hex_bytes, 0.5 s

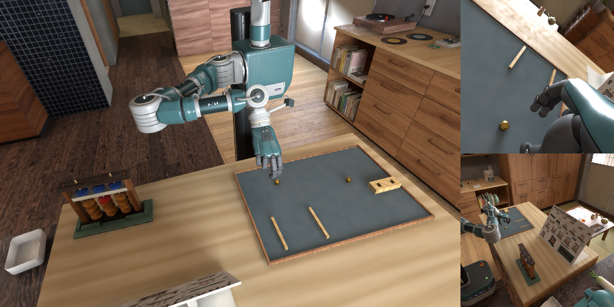R 95 559 596, 1 100 0, 24 0 -97, 44, tips 15 17 124, 24 76 125, 6 76 125, -10 40 66, -22 39 60. Base. Camera 1444, -4 64 77, 100 6 0

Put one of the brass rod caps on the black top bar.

8C27FD8A680080080089D800800800800800800800800800800800800800800800800800800
